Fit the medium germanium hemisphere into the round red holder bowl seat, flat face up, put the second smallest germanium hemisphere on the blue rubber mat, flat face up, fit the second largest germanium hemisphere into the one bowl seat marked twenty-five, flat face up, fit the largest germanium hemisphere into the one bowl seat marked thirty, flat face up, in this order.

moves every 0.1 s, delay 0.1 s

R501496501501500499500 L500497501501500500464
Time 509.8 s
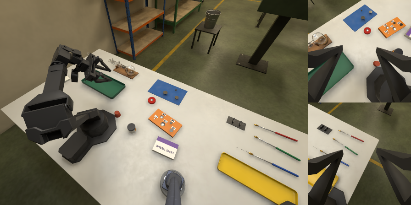C553 R668615276504571571600492503066 L449614374567573516524499403066

L505497498502501500500
L513498492503502501500
L526501483504504501500
L538505475504507501500
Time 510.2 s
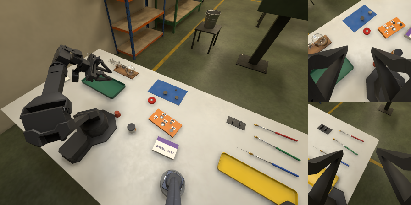C553 R668615276504571571600492503066 L451614373566573516523500403042

L547509470504510501500
L552512467503512501500
L554515467503513502500
L556519467502514502500
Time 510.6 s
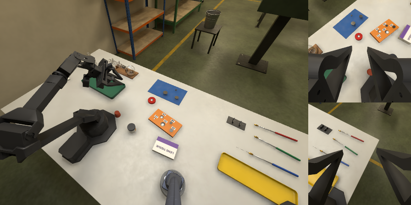C553 R668615276504571571600492503066 L466617363567574510514502401030

L557519467503515502500
L558517468503516502500
L558516468504516502500
L558516467504516501500
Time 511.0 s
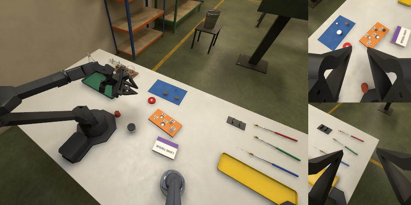C553 R668615276504571571600492503066 L485624351565576499495502400030

L559517467504516500500
L558518465503515500500
L556522466502514500500
L553525467502513500500
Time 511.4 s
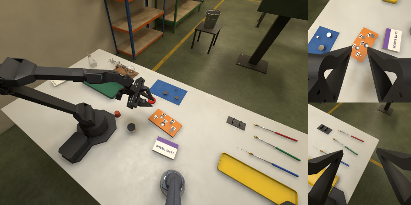C553 R668615276504571571600492503066 L501631341562578490480504402030

L549530471502512500500
L543535474502510500500
L534535479501507500500
L523532486
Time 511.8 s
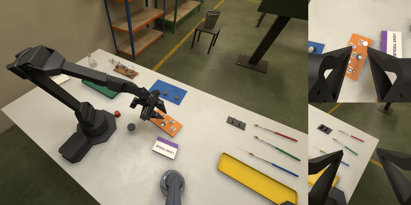C553 R668615276504571571600492503066 L515644331558580483464506407030

L515524491500501499500
L510515495
L506508497
hold
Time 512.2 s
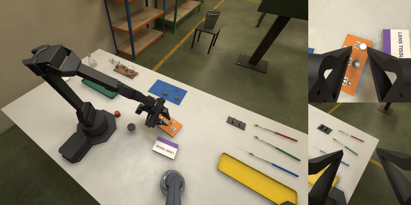C553 R668615276504571571600492503066 L519651328558580482463506407030

hold
L502499500
hold
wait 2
L505501500498500502500
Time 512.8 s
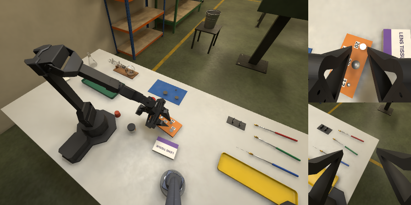C553 R668615276504571571600492503066 L519652328558580482464506407030

L509505499496501504500
L513512498494502508500
L515516498493502510500
L515516496
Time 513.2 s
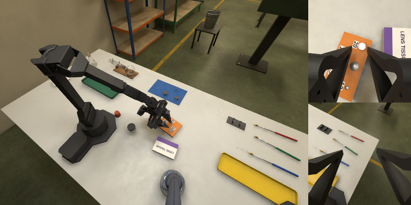C553 R668615276504571571600492503066 L520655328552583478462500408030

L513513496
L512508496
L510504497
L509500498
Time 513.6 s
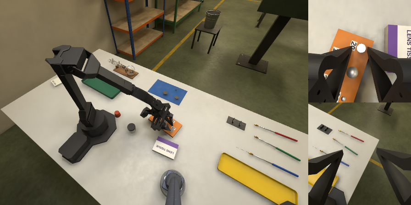C553 R668615276504571571600492503066 L523661326546585475461494408030

L507497499500500498500
L507495500
hold
hold
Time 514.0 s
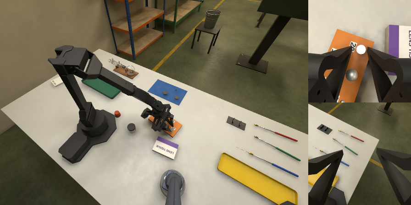C553 R668615276504571571600492503066 L523662326546585475461494408030

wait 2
L506498498500501499500
L506500497
L506501496
L506501497500501499500
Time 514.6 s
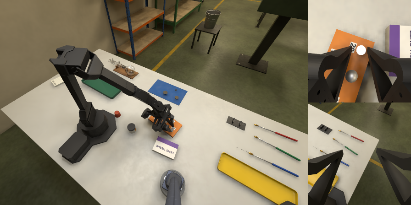C553 R668615276504571571600492503066 L524663325545585474461493408030

hold
L507497500500500499500
hold
L506495500
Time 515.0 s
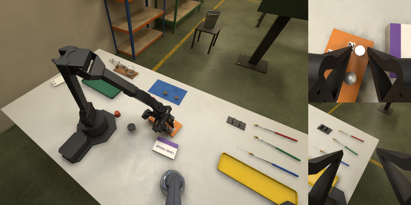C553 R668615276504571571600492503066 L524664325545586474461493408030

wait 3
L503495498
L502496497
hold
L502496498500501499487
L502495499
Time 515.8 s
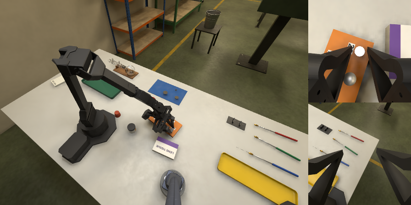C553 R668615276504571571600492503066 L524664325545586474460493409030

L502494500
L502493500500500498500
L502493500500500498496
hold
hold
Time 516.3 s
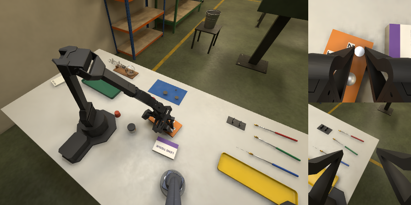C553 R668615276504571571600492503066 L524664325544586474460493409019

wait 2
L503488500500500497500
L504483500500500496500
L503475502500499496500
L500468506500498496500
L491464520500494497500
L481464535500489497500
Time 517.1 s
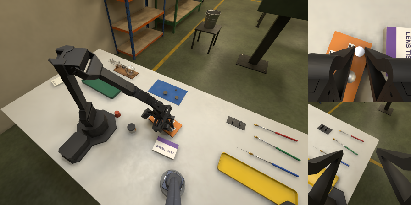C553 R668615276504571571600492503066 L523660325545585474461493408019

L472469550500484497500
L467476558500480497500
L467482561500478497500
L468487562499477497500
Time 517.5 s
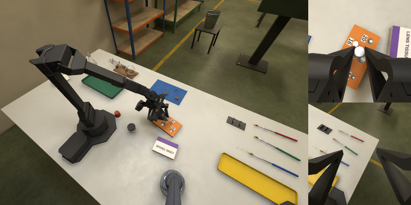C553 R668615276504571571600492503066 L515652340550584482478493403019

L468492563499476497500
L469497564500477497500
L470505561499478498500
L473513558499481499500
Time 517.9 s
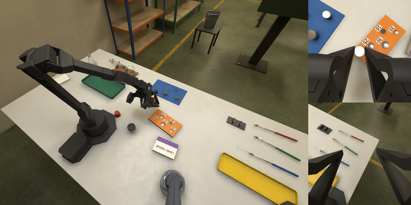C553 R668615276504571571600492503066 L504652360554584495503492400019

L481517549499485499500
L489519538500489499500
L496515524
L500511514500496499500
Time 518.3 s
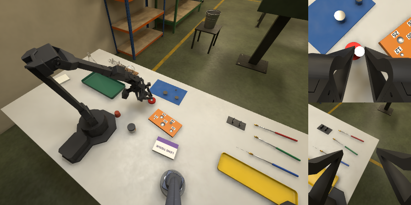C553 R668615276504571571600492503066 L498656374555584502517491402019

hold
L502502504
hold
hold
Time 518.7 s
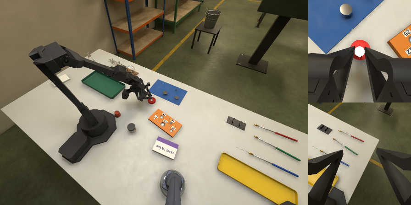C553 R668615276504571571600492503066 L498660377555584503520491402019

hold
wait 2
L505501501500501500500
L508504499500502501500
L509505499499502501500
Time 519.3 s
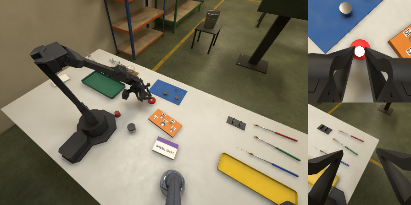C553 R668615276504571571600492503066 L498661377554584502520490403019

L508504501
L506501503500500500500
L505499504
hold
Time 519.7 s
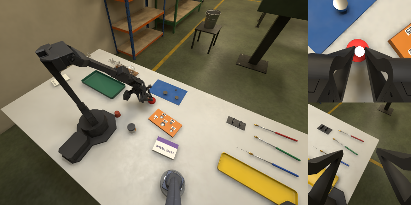C553 R668615276504571571600492503066 L499663376553585500519488402019

hold
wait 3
L504497506
L503498507501499499500
L503499508
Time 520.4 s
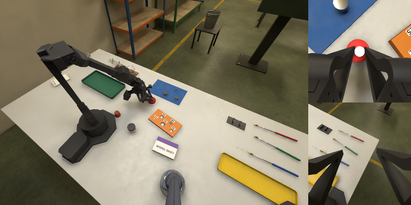C553 R668615276504571571600492503066 L499663376552585500518489402019

L503499508
L503499506501499500500
hold
L503497505
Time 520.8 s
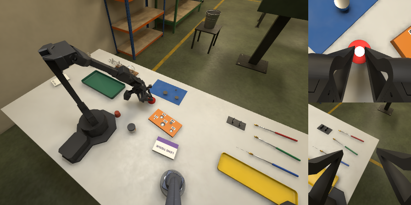C553 R668615276504571571600492503066 L499664377552585500519488403019

hold
hold
L503496505501500499510
L503495505502500499509
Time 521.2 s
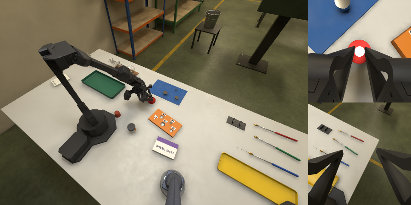C553 R668615276504571571600492503066 L499664377552586500519488403019

hold
L503495504
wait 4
L504489505502499497500
L505484505503500496497
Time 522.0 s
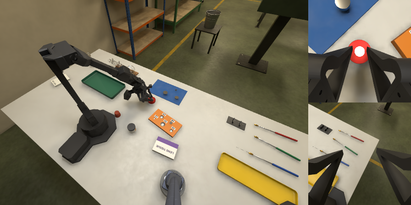C553 R668615276504571571600492503066 L499664377551586500519489402028

L506476502503501496500
L508468497503503496500
L515463483503508496500
L523462467503513496500
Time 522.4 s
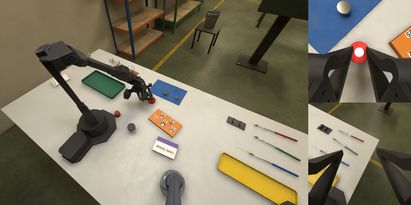C553 R668615276504571571600492503066 L500660377553585500518489402025

L531467453504518496500
L535475445504521496500
L537487441504522497500
L538497440503522497500
